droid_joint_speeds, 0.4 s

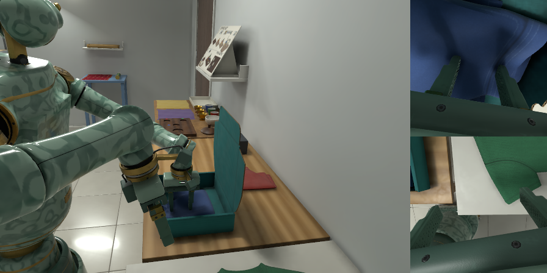R joints 125 71 -111 133 -122 91 -157, 426 -282 200, 25 5 -97, 21 -98 0, 110. L joints 69 6 -73 79 97 -119 18, 496 -6 25, -1 1 -100, -100 -2 1, 51. Torso joints 259. Base. Camera 424 -746 572, 18 91 -37, 98 -17 4

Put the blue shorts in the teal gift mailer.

[0.00, 0.00, 0.00, 0.00, 0.00, 0.00, 0.00, 0.00, 0.02, -0.03, 0.02, -0.10, -0.04, 0.03, -0.09, 0.58, 0.000, 0.000, 0.000, 0.000]
